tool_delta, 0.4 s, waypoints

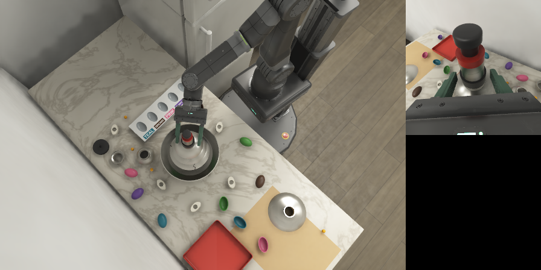R -53 1012 291, -11 54 -83, -99 -1 13, 68. Camera 1266, 0 96 30, 100 0 0

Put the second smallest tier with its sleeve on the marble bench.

R500500500500500500471
